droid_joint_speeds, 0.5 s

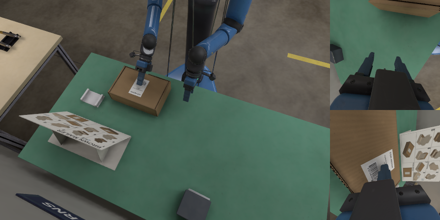R joints -17 -21 107 -20 -42 -63, 454 -153 906, 74 -1 -67, 67 0 74, 0. L joints -16 -6 115 -5 -90 -75, 455 130 960, 34 0 -94, -94 0 -34, 61. Torso joints 802. Base. Camera 943 264 1850, -37 -21 -90, -39 92 -5

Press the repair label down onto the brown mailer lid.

[0.02, 0.04, -0.10, -0.01, 0.06, 0.01, 1.00, 0.00, 0.00, -0.01, 0.00, 0.00, 0.00, 0.36, 0.000, 0.000, 0.000, 0.000]
